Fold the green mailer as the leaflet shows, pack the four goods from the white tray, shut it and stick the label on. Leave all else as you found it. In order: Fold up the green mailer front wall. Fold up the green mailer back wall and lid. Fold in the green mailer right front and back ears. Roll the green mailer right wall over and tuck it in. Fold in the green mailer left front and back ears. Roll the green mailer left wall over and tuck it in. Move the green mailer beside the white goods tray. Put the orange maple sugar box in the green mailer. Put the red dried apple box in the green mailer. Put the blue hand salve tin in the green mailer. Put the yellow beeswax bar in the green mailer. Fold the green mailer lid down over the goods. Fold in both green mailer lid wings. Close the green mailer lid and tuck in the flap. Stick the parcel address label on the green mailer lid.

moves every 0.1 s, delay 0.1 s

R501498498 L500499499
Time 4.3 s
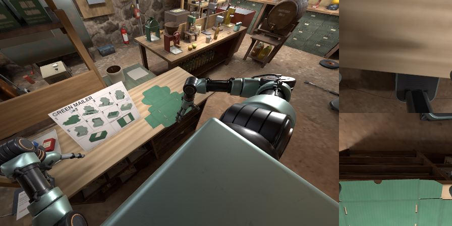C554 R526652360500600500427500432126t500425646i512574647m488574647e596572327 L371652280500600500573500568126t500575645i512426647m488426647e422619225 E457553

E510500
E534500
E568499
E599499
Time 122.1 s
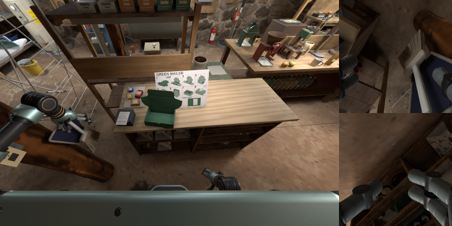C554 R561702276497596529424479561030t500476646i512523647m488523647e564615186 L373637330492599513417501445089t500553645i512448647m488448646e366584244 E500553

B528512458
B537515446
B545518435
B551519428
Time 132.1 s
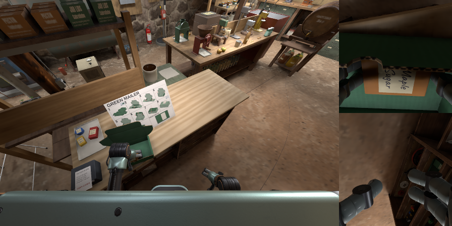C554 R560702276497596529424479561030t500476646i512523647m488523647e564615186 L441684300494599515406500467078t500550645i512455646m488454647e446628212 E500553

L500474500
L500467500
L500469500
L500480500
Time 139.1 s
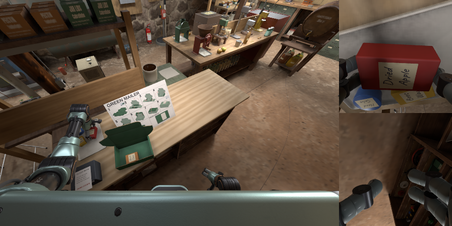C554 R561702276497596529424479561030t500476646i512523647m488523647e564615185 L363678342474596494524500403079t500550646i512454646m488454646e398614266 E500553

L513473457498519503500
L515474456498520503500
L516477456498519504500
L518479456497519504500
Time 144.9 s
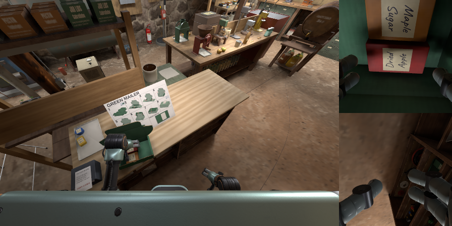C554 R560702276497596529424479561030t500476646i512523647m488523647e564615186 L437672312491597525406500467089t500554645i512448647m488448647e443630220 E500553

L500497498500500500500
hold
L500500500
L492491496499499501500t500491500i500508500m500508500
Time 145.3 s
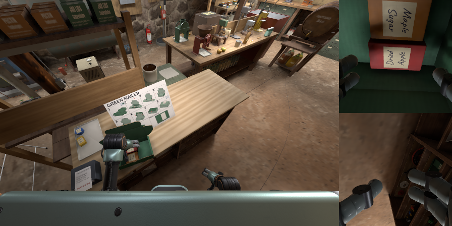C554 R560702276497596529424479561030t500476646i512523647m488523647e564615186 L437670311491596525406500467089t500554645i512448647m488448647e444630219 E500553

L477476490497498502500t500497500i500501500m500501500
L466465486496497502500t500493500i500505500m500505500
L462463485495496503500t500499500i500505500m500505500
L463465486495496503500i500505500m500505500
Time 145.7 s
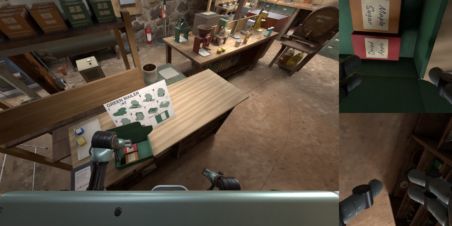C554 R560702276497596529424479561030t500476646i512523647m488523647e564615186 L427660307488597521407496464079t500548646i512452647m488452647e429630220 E500553

L468470489496496503500t500499500i500505500m500505500
L472473491496496503500t500497500
L474476493497496502500
L476479496497497502500t500496500
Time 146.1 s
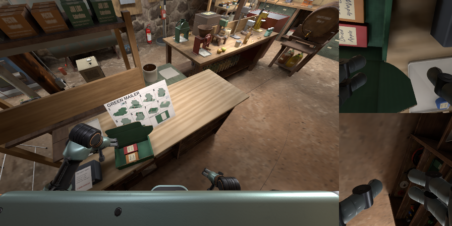C554 R561702276497596529424479561030t500476646i512523647m488523647e564615186 L414648303482597514409490459071t500546646i512458647m488458647e398620225 E500553

L477482498498497503500t500495500i500505500m500505500
L477483499498496503500t500499500i500500499m500500499
L474485504499495503500i500499500m500499500
L465489515500493504500t500501500
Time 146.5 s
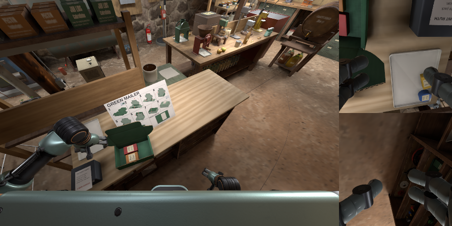C554 R561702276497596529424479561030t500476646i512523647m488523647e564615186 L405641302478597511412485455065t500542646i512460647m488460647e373597231 E500553

L458497525502491504500
L456507530504490503500
L457515531505491501500
L458521530506492500500
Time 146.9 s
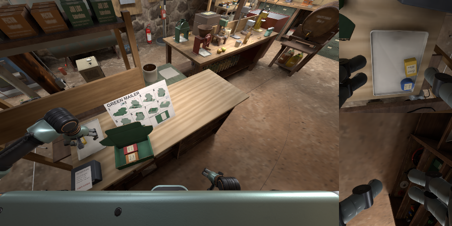C554 R561702276497596529424479561030t500476646i512523647m488523647e564615186 L388640311472596510419482445068t500543646i512458647m488458647e364582236 E500553

L459524528506492499500
L459526527507492499500
L458527527507492499500
L459526527506492499500
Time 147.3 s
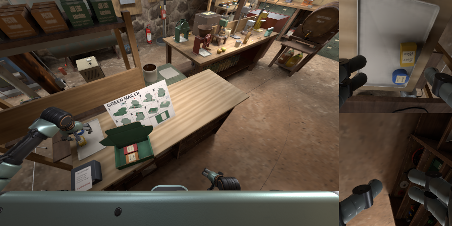C554 R561702276497596529424479561030t500476646i512523647m488523647e564615186 L368651325473595515427489433068t500543646i512458647m488458647e369591238 E500553

L458526527505492499500
L457526526505492499500
L457526525505491499500
L457525525504491499500
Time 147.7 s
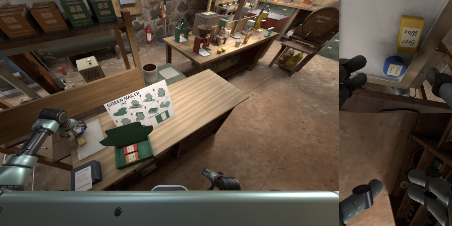C554 R561702276497596529424479561030t500476646i512523647m488523647e564615186 L350662336473595518436496424068t500543646i512458647m488458647e376601245 E500553

L464521522503493499500
L481512513502496500500
hold
L501499499
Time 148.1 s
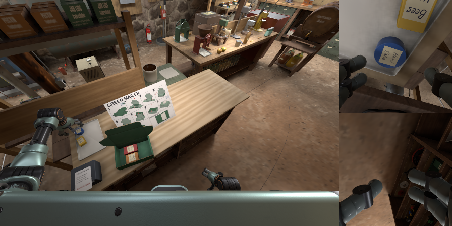C554 R561702276497596529424479561030t500476646i512523647m488523647e565615185 L338670343474595518443500418068t500543646i512458647m488458647e382604258 E500553

L502498498
hold
hold
L503499500
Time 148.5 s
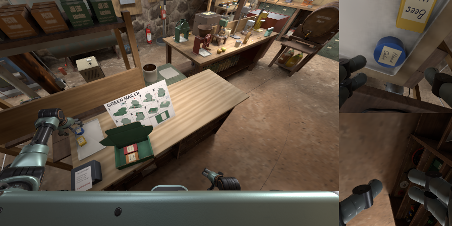C554 R561702276497596529424479561030t500476646i512523647m488523647e564615186 L338670343473594519443500418068t500543646i512458647m488458647e382604259 E500553

hold
hold
hold
L500510506499495501500
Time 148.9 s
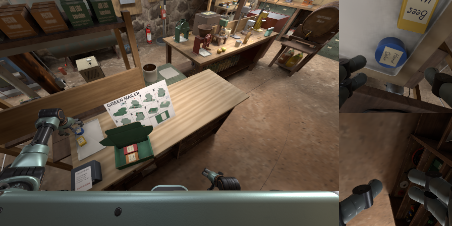C554 R561702276497596529424479561030t500476646i512523647m488523647e564615186 L338670343473594519443500418068t500543646i512458647m488458647e383604258 E500553

L499522513497490502500
L499526514497491502500
L497524510498495502500
L496520504499497501500
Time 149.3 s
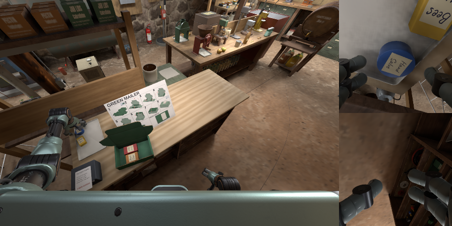C554 R561702276497596529424479561030t500476646i512523647m488523647e564615186 L338677347470595513451497413068t500543646i512458647m488458647e390605269 E500553

L496513501
L498506499
hold
hold
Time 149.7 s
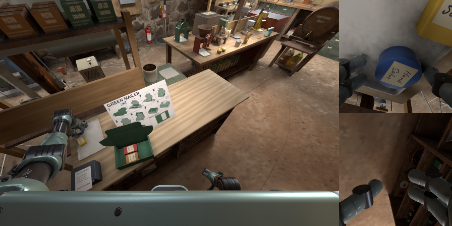C554 R561702276497596529424479561030t500476646i512523647m488523647e564615186 L336684349469594512453496412068t500543646i512458647m488458647e393603277 E500553

hold
Lt500496500i500504500m500504500
Lt500488500i500512500m500512500
Lt500488500i500512500m500512500
Lt500499500i500507500m500506500
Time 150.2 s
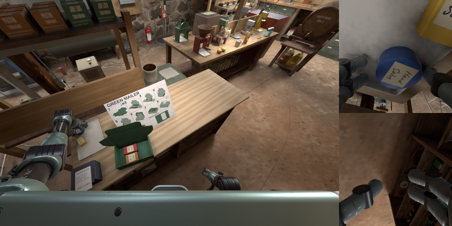C554 R561702276497596529424479561030t500476646i512523647m488523647e564615186 L336684349469594512453496412062t500540646i512461647m488462647e393603277 E500553

Lt500496499i500499500m500500499
Lt500491498i500502499m500503499
Lt500481496i500511498m500512498
hold
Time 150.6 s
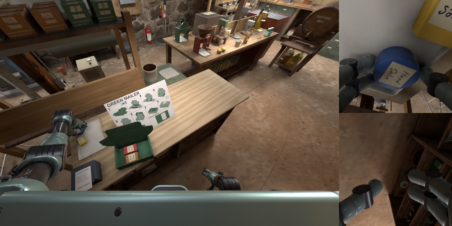C554 R561702276497596529424479561030t500476646i512523647m488523647e564615186 L336684349469594511453495412052t500537646i512468646m488468646e393603277 E500553

L501498500t500484496i500512498m500511498
L501492500m500511498
L502486499501501500500
L506483492502502502500
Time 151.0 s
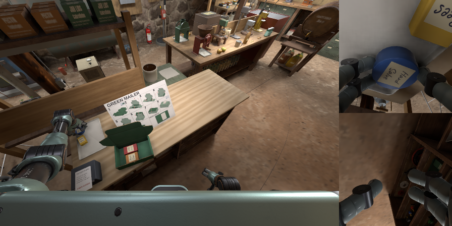C554 R561702276497596529424479561030t500476646i512523647m488523647e564615186 L336684349469594511453495412046t500533645i512469646m488470646e393603277 E500553

L512484484502503503500
L517485480503503504500
L518485480503504504500
L522485477503505505500
